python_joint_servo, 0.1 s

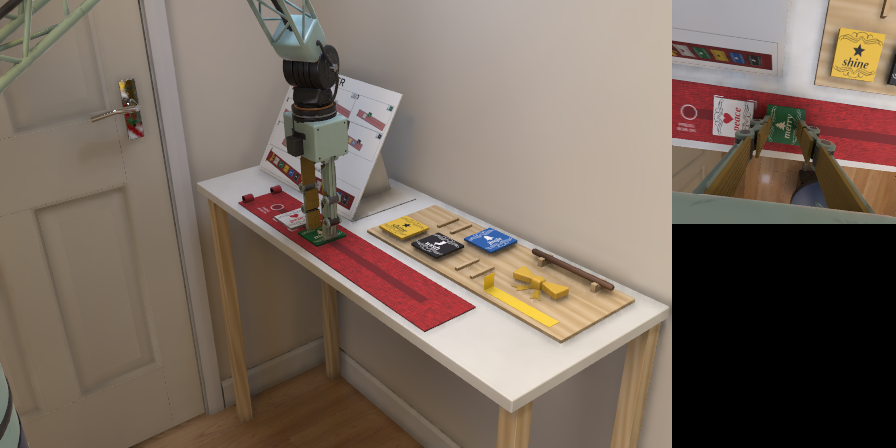R joints -27 62 83 0 35 28, 833 413 35, 0 0 -100, -1 -100 0, 52. Torso joints 231. Base. Camera 103 -730 699, 50 74 -44, 82 -57 -4
arm.servo_j([-0.476, 1.074, 1.447, -0.004, 0.619, 0.485])
arm.gripper.move(0.052)
torso.move(0.231)
base.move(0.000, 0.000, 0.000)

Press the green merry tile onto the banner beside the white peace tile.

arm.servo_j([-0.477, 1.074, 1.449, -0.010, 0.618, 0.491])
